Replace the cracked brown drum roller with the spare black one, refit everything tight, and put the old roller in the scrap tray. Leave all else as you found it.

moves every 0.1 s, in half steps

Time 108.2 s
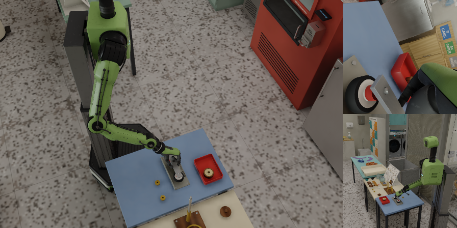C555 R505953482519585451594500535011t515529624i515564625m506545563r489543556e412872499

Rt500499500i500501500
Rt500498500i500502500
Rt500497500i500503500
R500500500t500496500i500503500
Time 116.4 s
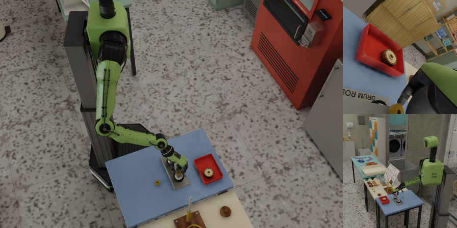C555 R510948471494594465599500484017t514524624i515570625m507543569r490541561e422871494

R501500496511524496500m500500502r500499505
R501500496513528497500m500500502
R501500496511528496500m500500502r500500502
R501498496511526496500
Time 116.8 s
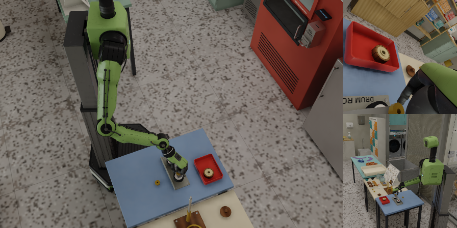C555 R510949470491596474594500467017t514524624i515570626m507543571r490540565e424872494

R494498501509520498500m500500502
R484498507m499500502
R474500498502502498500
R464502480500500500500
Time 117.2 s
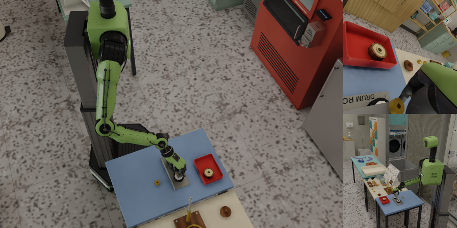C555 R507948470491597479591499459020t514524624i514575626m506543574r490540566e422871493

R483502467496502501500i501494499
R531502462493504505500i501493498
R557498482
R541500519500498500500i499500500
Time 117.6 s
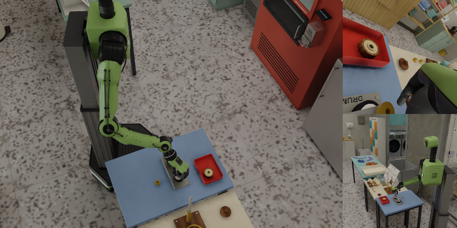C555 R511949464489596476590500457017t514524624i516569625m506543574r490540566e427872493

R521500542504496499500
R526496547505496495500t504500501i500501501
R512494546507498495500t508503500
R470496543507496495500t508508500
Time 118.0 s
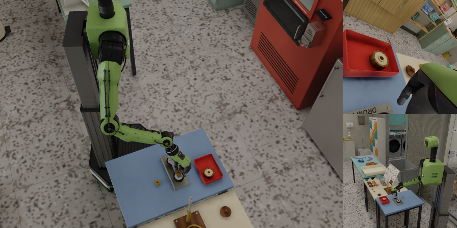C555 R514948474491597479591500459020t515522625i515570626m506543574r490540566e428874497

R447502519
R461502481500500500500t500501500
R477500458496504501500t498499500
R470502452495504505500t498499500
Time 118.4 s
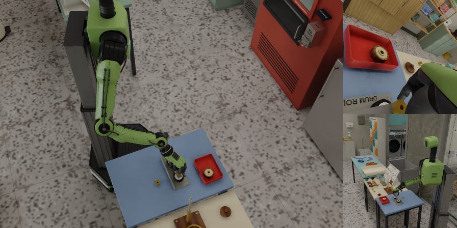C555 R507948471492597479591499459022t516524624i516578627m506543574r490540566e421871494

R484504453493504505500i499492499
R528502457493504505500i499490498
R554498479
R543498520500500500500i500499500
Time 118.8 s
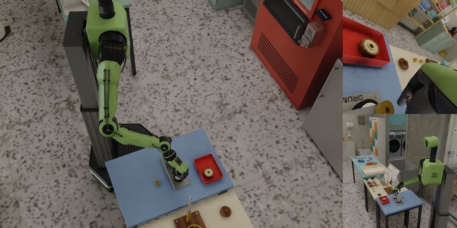C555 R511949465489596476590500457017t515524624i515568625m506543574r490540566e427872493

R525500543504498499500i500501501
R529496545507498497500
R510494545507498495500t506504500
R470496543507496495500t507509499
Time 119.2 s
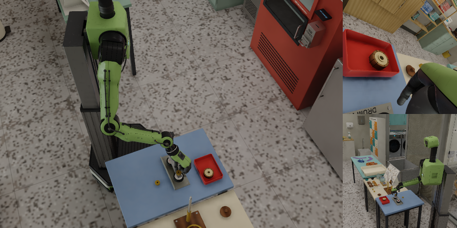C555 R514948474491597480591500459020t514522625i515570626m506543574r490540566e428874497

R447502519
R461502481500500500500t500501500
R477500458496502501500
R468504452495504505500i499498499
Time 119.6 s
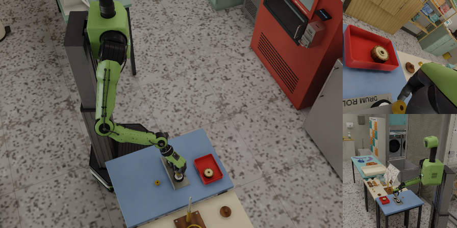C555 R508948472492598479592499460020t516524624i516576627m506543574r490540566e421871494

R484504453493504505500i499493498
R528502457493506505500i500490498
R554498479i500496499
R543498520500500500500i500499500
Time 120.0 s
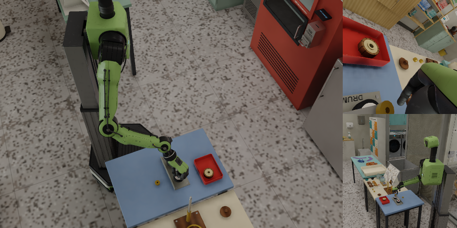C555 R510949464489596476590500457017t515524624i515569625m506543574r490540566e427872493

R525500543504496499500i500501501
R527496545505496495500
R510494545507498495500t506504500
R470496543507496495500t507508499
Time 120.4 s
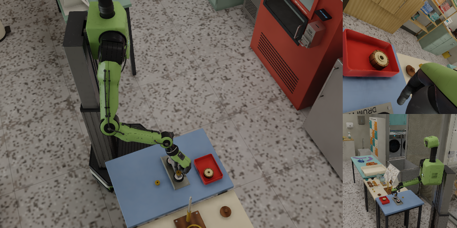C555 R514948474491597480591500459020t515522625i515571626m506543574r490540566e428874497

R448502521t503506499
R461502481500500500500t500501500
R477500458496504501500
R470504452495504505500
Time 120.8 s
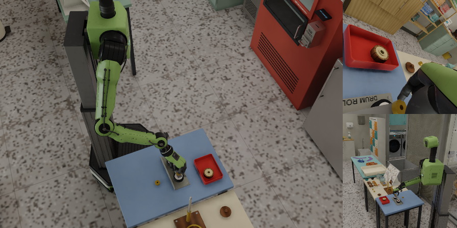C555 R507948471492597479591499460021t516524624i516578627m506543574r490540566e421871494

R486504454493504505500i498492499
R528502457493506505500i499490498
R554498479i500495499
R541498519500500500500i500499500
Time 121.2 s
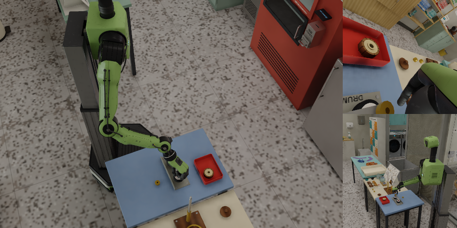C555 R511949465489596476590500457017t515524625i515569625m506543574r490540566e427872493

R523498542504496499500i500501501
R526496547505496497500i500501500
R512496546507496495500
R470498543507496495500t506508499
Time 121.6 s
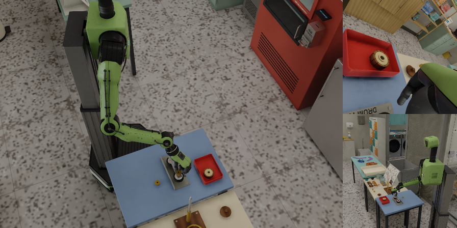C555 R514949474491597479591500460020t515522625i515570625m506543574r490540566e428874497

R447502519
R461500481500502500500t500501500
R479500458496504501500
R470504452495504505500
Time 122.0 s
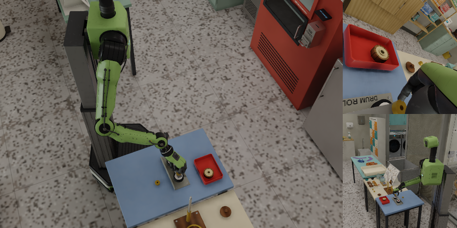C555 R507949471491597479591499459021t516524624i516577626m506543574r490540566e422871494

R484504453493504505500i498493499
R526502455493504505500i500490499
R554498479i500495500
R543498520500500500500i500499500
